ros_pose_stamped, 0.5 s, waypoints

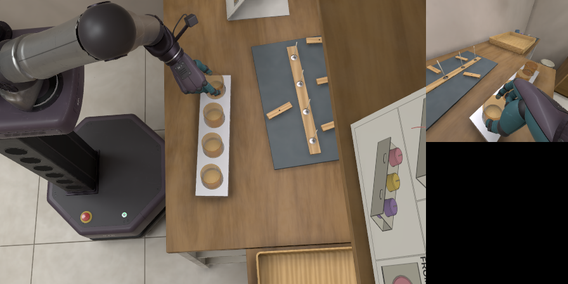R 492 52 878, 47 15 -87, 31 -95 0, 32, tips 15 14 124, 15 78 125, 6 45 63, -10 42 56, -22 42 50. Base. Camera 557 -516 2010, -6 33 -94, 100 -5 -8
pose: {position: {x: 0.4918, y: 0.0523, z: 0.8785}, orientation: {x: -0.955, y: -0.151, z: -0.252, w: 0.041}}
gripper: {position: 0.0325}
thumb: {thumb_x: 0.0151, thumb_y: 0.0140, thumb_z: 0.1243}
index: {index_x: 0.0151, index_y: 0.0783, index_z: 0.1254}
middle: {middle_x: 0.0064, middle_y: 0.0447, middle_z: 0.0632}
ring: {ring_x: -0.0100, ring_y: 0.0422, ring_z: 0.0559}
little: {little_x: -0.0219, little_y: 0.0417, little_z: 0.0505}
base: {forward: 0.0000, left: 0.0000, turn_left: 0.000}

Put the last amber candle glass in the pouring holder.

pose: {position: {x: 0.4915, y: 0.0522, z: 0.8656}, orientation: {x: -0.955, y: -0.150, z: -0.251, w: 0.041}}
gripper: {position: 0.0174}
thumb: {thumb_x: 0.0162, thumb_y: 0.0318, thumb_z: 0.1214}
index: {index_x: 0.0169, index_y: 0.0597, index_z: 0.1225}
middle: {middle_x: 0.0064, middle_y: 0.0447, middle_z: 0.0631}
ring: {ring_x: -0.0105, ring_y: 0.0417, ring_z: 0.0566}
little: {little_x: -0.0216, little_y: 0.0418, little_z: 0.0503}
base: {forward: -0.0001, left: -0.0002, turn_left: 0.000}
